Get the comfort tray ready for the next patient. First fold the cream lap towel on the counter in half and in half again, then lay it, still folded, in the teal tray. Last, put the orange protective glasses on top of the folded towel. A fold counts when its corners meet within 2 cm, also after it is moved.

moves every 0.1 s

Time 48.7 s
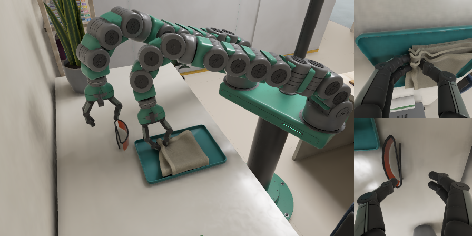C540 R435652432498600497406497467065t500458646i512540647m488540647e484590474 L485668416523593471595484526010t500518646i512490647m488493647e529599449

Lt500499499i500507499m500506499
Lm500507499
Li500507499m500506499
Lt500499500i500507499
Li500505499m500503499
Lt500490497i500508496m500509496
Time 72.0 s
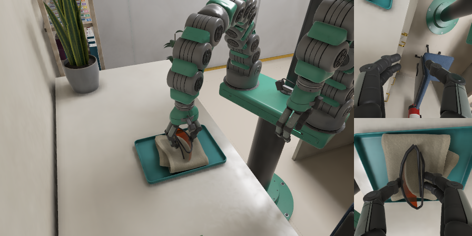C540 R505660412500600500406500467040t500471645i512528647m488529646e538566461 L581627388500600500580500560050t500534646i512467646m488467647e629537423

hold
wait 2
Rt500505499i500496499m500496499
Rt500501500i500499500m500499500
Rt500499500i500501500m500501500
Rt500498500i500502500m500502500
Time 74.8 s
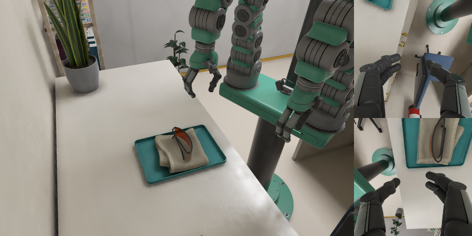C540 R521625439500600499406500467053t500464646i512534647m488535646e558540488 L581627388500600500580500560050t500534646i512467646m488467647e629537423

R503496505
hold
hold
hold
hold
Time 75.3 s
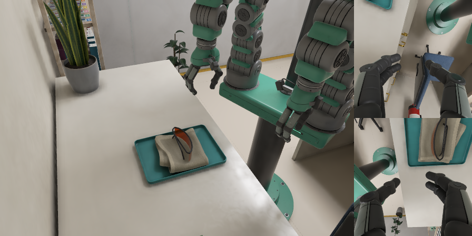C540 R522624440500600500406500467053t500464646i512534647m488535646e559539489 L581627388500600500580500560050t500534646i512467646m488467647e629537423

hold
hold
hold
hold
hold
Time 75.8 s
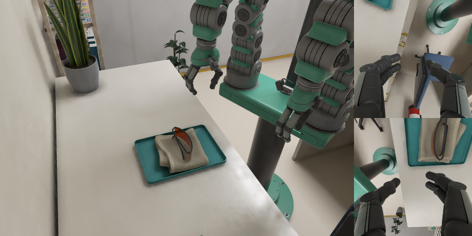C540 R522624440500600500406500467053t500464646i512534647m488535646e559539489 L581627388500600500580500560050t500534646i512467646m488467647e629537423

done
